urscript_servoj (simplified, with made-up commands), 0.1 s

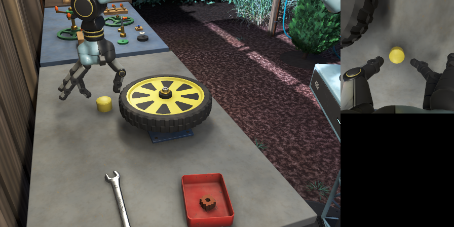R joints 11 47 6 81 -5 52 -30, 835 -100 76, 0 0 -100, 89 45 0, 72, tips 0 -49 176, 30 125 157, 0 47 178, -30 124 157. Torso joints 499. Camera 497 767 563, 10 -83 -54, -99 -12 0
servoj([0.1934, 0.8259, 0.1023, 1.4223, -0.0923, 0.9012, -0.5297])
rq_move(134)
set_thumb([0.000, -0.049, 0.176])
set_index([0.030, 0.125, 0.157])
set_middle([0.000, 0.047, 0.178])
set_ring([-0.030, 0.124, 0.157])
set_torso([0.499])

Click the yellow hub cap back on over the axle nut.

servoj([0.1920, 0.8522, 0.1000, 1.4265, -0.0947, 0.8712, -0.5281])
rq_move(148)
set_thumb([0.000, -0.043, 0.175])
set_index([0.030, 0.122, 0.159])
set_middle([0.000, 0.038, 0.177])
set_ring([-0.030, 0.123, 0.158])
